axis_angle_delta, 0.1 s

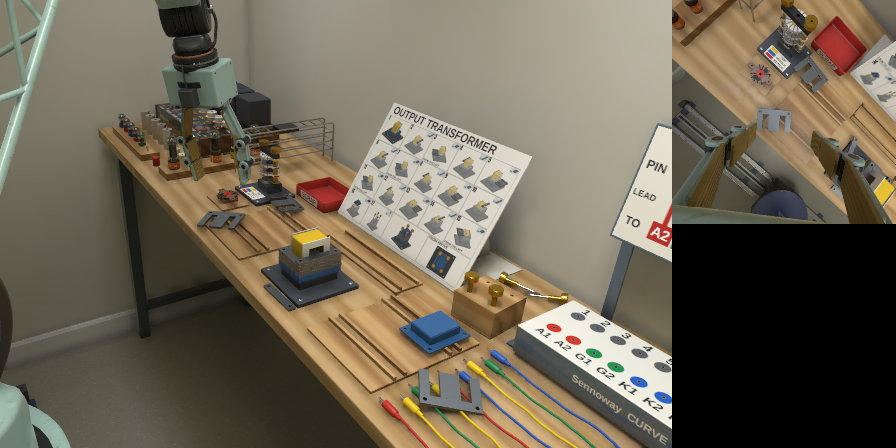R 593 626 146, 16 -2 -99, 57 -81 11, 106. Camera 104 -513 639, 52 73 -45, 83 -56 5

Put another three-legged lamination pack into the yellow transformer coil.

position: -0.5 2.2 -3.8; rotation: 0.11 -0.25 0.96 2.9
